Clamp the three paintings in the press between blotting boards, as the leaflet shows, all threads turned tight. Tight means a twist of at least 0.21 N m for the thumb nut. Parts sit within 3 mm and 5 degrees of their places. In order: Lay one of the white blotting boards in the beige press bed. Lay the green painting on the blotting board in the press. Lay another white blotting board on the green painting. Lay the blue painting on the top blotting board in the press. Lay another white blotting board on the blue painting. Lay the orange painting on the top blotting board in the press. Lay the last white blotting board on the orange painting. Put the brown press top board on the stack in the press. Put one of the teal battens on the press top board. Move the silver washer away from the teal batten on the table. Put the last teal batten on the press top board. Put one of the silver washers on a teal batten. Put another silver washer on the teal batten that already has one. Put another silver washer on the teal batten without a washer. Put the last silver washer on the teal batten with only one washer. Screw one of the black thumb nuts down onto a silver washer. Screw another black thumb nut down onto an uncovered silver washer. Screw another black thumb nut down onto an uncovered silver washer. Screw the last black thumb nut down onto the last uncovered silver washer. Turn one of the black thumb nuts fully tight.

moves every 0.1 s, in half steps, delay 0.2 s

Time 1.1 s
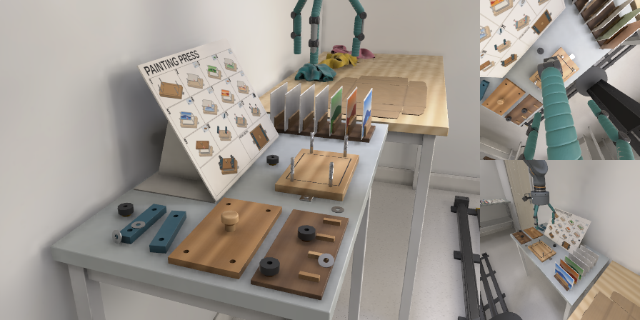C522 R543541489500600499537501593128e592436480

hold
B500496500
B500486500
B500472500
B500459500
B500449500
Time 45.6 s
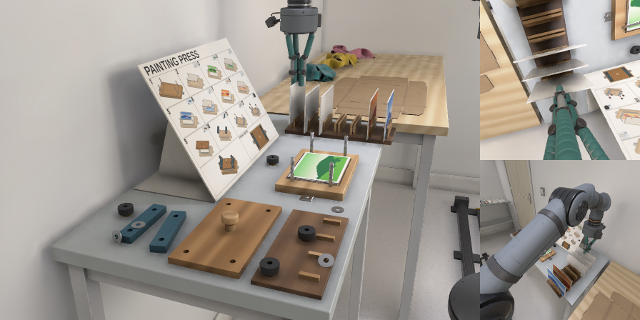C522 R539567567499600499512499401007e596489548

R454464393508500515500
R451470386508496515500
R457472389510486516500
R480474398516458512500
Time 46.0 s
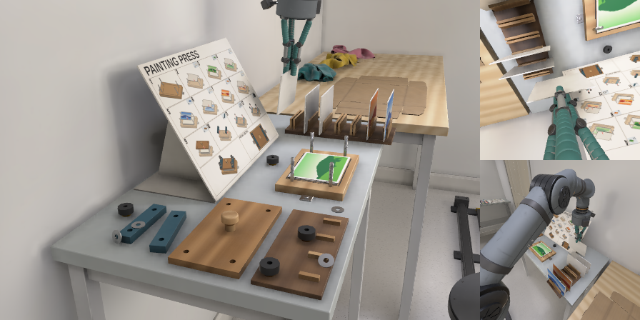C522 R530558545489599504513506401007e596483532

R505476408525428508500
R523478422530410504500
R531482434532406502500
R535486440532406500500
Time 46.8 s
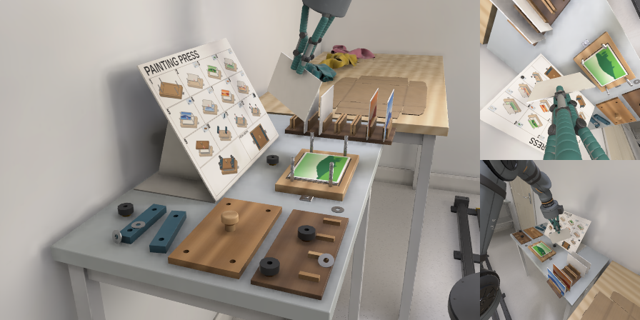C522 R535551514468593517589536472007e614465511

R535508440551418497500
R532512442555420497500
R530514442557422498500
R530518442557422498500
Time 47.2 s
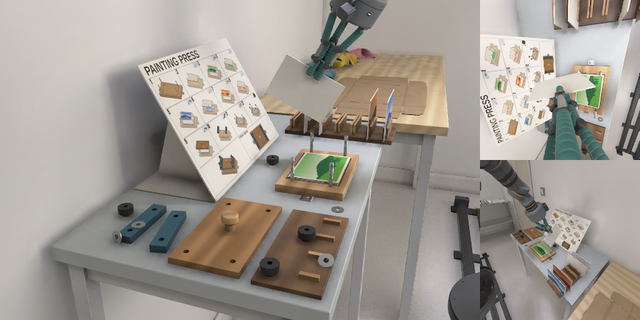C522 R543552500453584527581528551007e625460499

R530524444559424498500
R528538445564430501500
R526554445566434505500
R522570446562444507500
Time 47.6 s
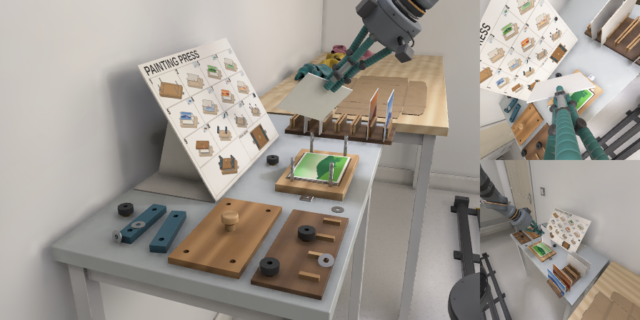C522 R550558489438572531539494592007e628461487

R518580456553454509500
R512580473535472507500
R506574489516486504500
R500562498
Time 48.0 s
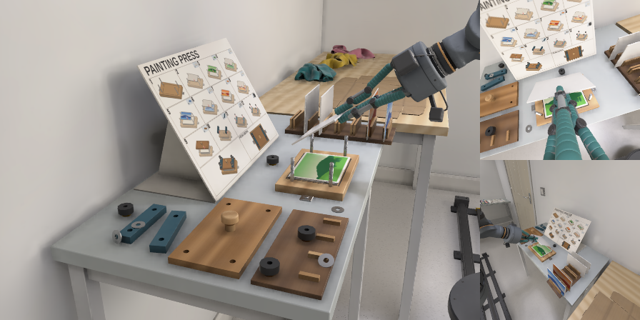C522 R554572480424556533510460591007e624472472

R500550500
R500528500
R500510500
hold
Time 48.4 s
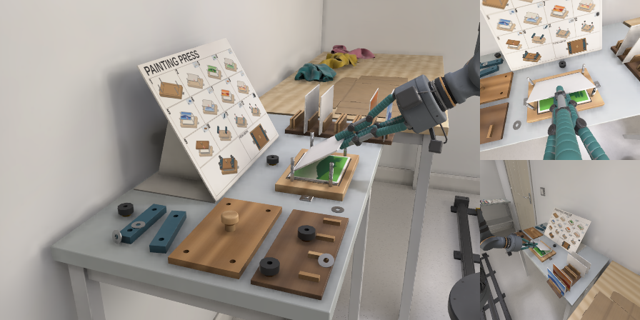C522 R554584480423554533508457590007e619486462

hold
R500504500500502498500
R500508500
R500506498
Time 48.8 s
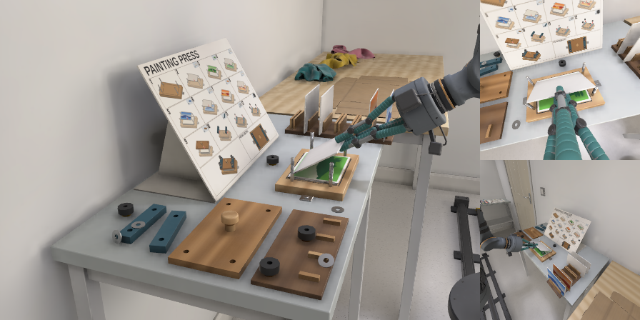C522 R554585480423555533508457590007e618486462

hold
hold
hold
R500500502502500500519
hold
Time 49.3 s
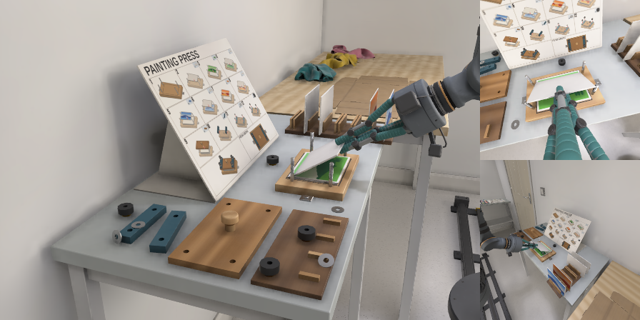C522 R554586479424555533508457590007e618487462

R500500500500500500500
hold
hold
hold
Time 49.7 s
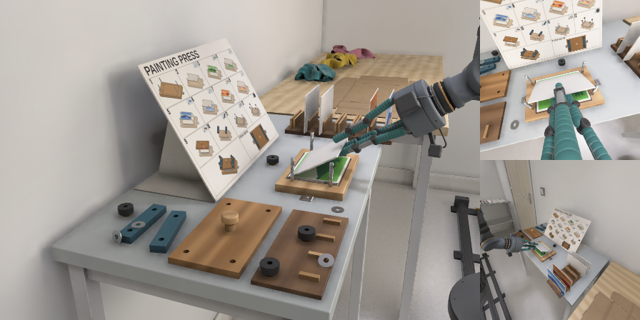C522 R554586480424555534508456590026e618487462

R502510498497500495500
R511528495494500485500
R515538494491500477500
R513540494489500474500
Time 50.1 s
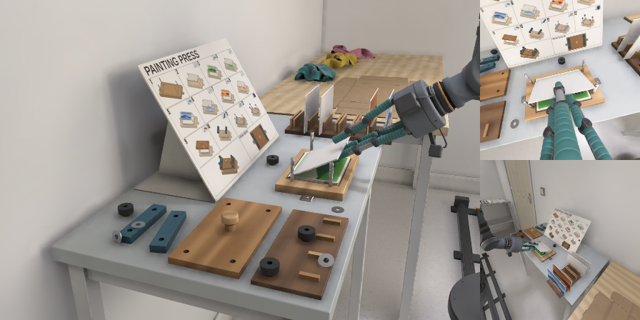C522 R555588479426559532506458591026e618486463

R515530494491498481500
R519514493495498489500
R524502489499500496500
R521494491
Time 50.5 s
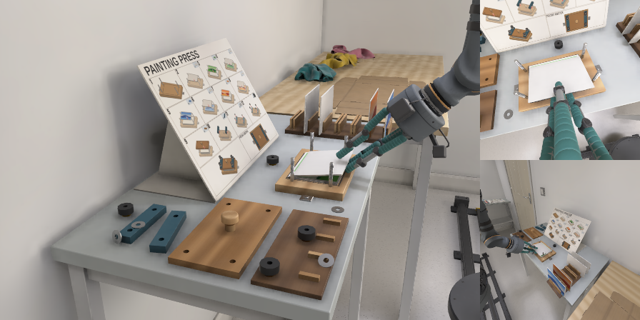C522 R558594478435570528500463593026e616485465

R513494494
R504496499
hold
hold
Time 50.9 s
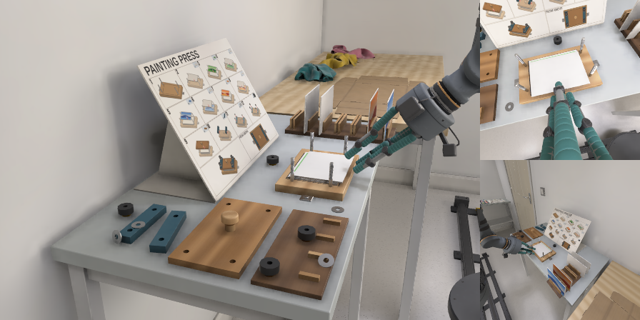C522 R561593476435571528500463593026e619483464

R500500500500500500524
hold
hold
hold
hold
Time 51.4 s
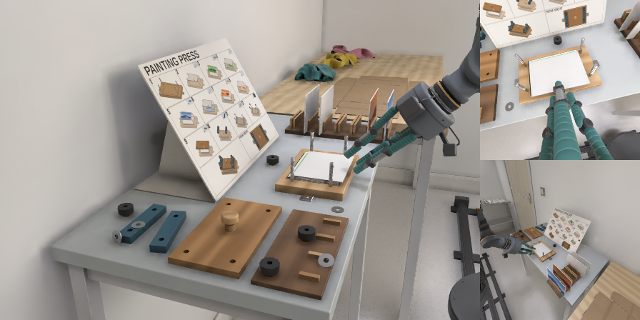C522 R561593476435571528500463593036e619483464

hold
R498500502
R489500507
R478502511
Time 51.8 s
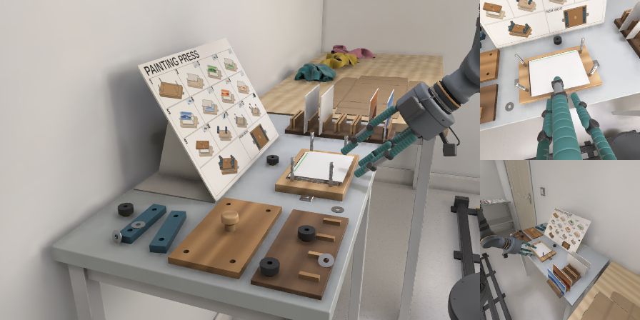C522 R561593476435571528500463593050e618483464

R476502513
R479500509
R485496506
R488496502
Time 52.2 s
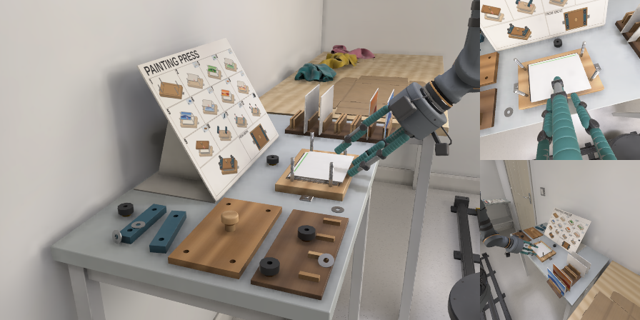C522 R557594479435571528500463593050e616484467

R488496502
R490498503
R494498503
hold
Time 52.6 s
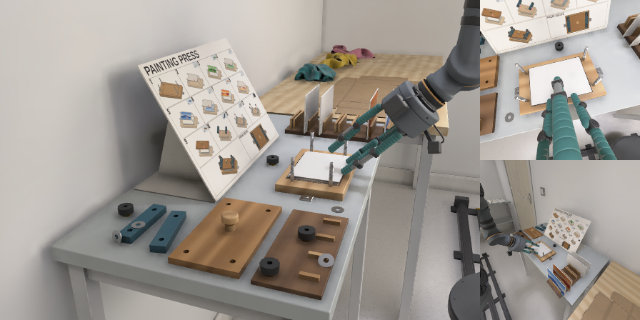C522 R555593479435571528500463593050e615484469

hold
hold
R504476499493506491486
R508454501487514480500
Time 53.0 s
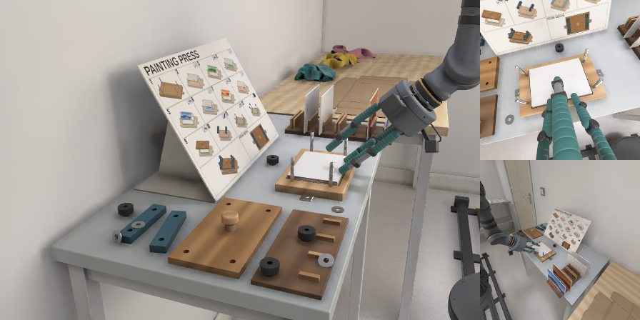C522 R554593479435571528500463593050e614484469

R515444510481518475500
R520446519481518473500
R521448523481520473500
R524450532480520471500
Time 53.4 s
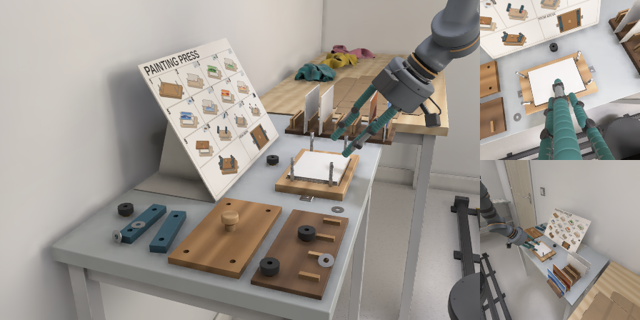C522 R557582481451583526506474596036e619470479

R532456549476522468500
R537458566474524466500
R546460577468524465500
R555462586463524465500
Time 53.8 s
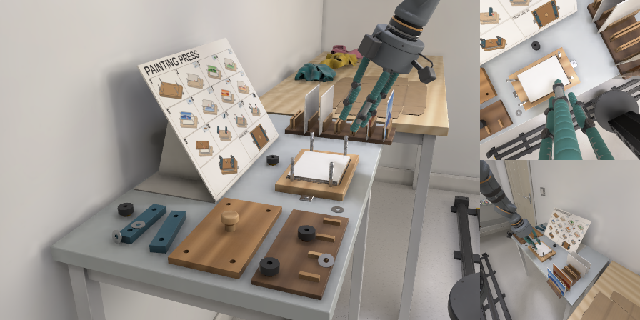C522 R563572491473595517518488598036e623462495

R560466595454524469500
R561474599447524476500
R561482601441524486500
R561488601438522493500
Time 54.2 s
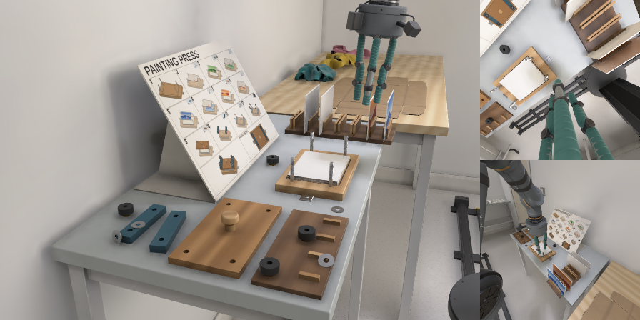C522 R575565510494599488534514593036e627456522

R559492601437522499500
R559494601435522503500
R557496601432522507500
R556496603434522507500
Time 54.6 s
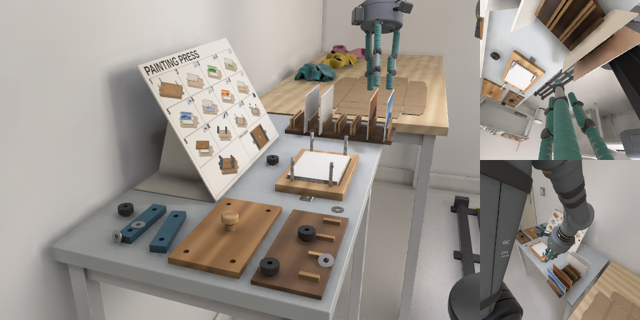C522 R587563531489584447548551571036e632457554

R556494603434522507500
R556494603434522507500
R557504601436522507500
R554518594441520506500
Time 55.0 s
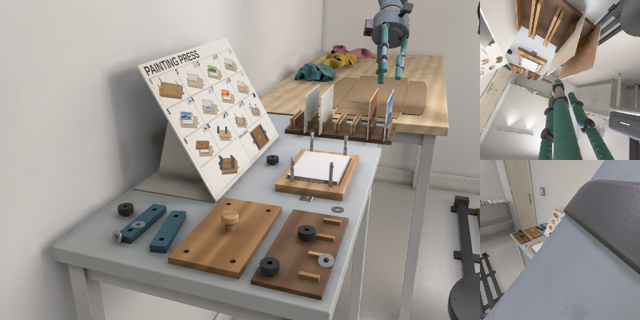C522 R597562550474554420552577536036e634467583

R540542572453516506500
R526568544467510504500
R512584516484506502500
R500590498
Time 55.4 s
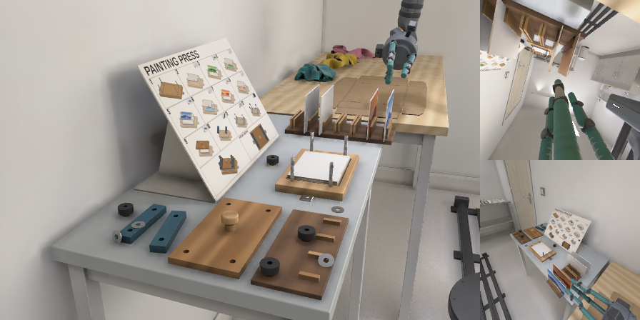C522 R608570570460516410549587493036e644502620

R495580491
R495564491502500498500
R499538496
R500516498
